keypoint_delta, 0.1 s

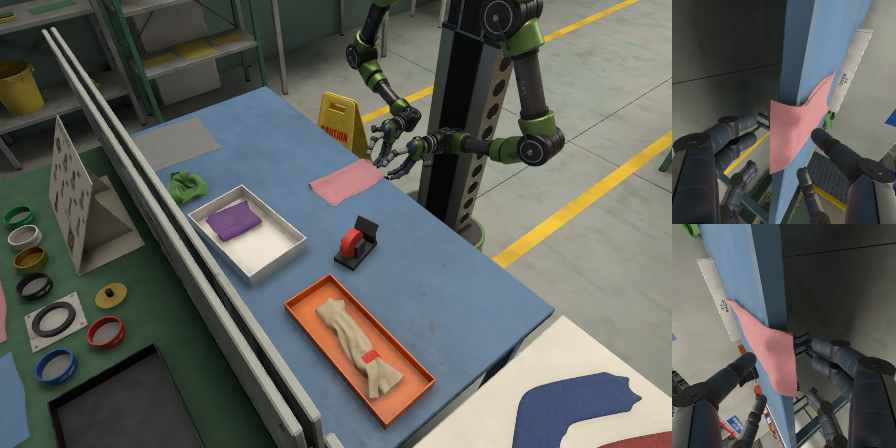R 106 944 1238, -53 49 -70, 40 87 30, 60, tips 0 -39 145, 12 38 146, -12 38 147. L 158 940 1168, -82 49 -31, -40 -86 -30, 59, tips 0 39 145, 12 -38 146, -12 -37 146. Base. Camera 944, -2 72 69, 100 3 0

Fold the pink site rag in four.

R497501498499497498502505501t500499500i500501500m500501500 L497502498499497498502504501t500500500i500500500m500500500 B500500500
